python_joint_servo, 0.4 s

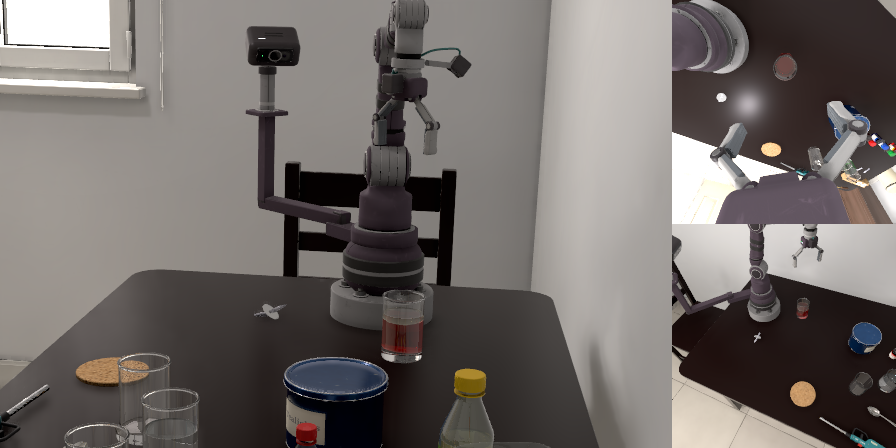R joints -54 -1 1 81 0 100 55, 117 166 308, 0 0 -100, 0 100 0, 92. Camera 1112 1249 526, -61 -76 -22, -78 62 3
arm.servo_j([-0.943, -0.016, 0.015, 1.419, 0.000, 1.738, 0.958])
arm.gripper.move(0.092)

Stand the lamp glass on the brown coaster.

arm.servo_j([-0.947, 0.034, 0.013, 1.450, -0.038, 1.727, 0.910])
